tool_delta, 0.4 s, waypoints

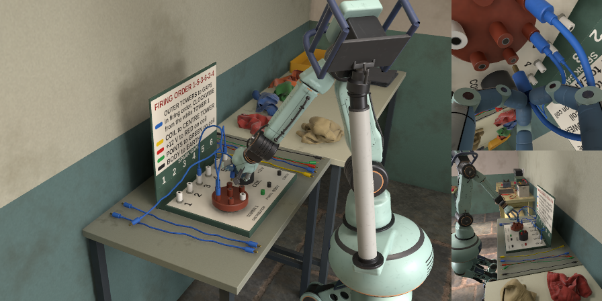R 33 891 1554, -35 69 63, -54 -70 47, 4, tips 0 -8 131, 12 5 133, -8 1 133. Base. Camera 1048, 0 47 89, 100 0 0

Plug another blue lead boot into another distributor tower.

R490509529499499499496t500509493i483492486m519493485 B500500500
